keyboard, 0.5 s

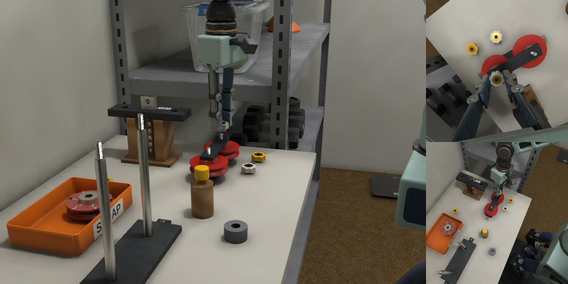R 14 302 988, -1 100 0, -54 -1 -84, 28. Base. Camera 405, 0 34 94, 100 1 0

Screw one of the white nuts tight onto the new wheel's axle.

> f10 x9
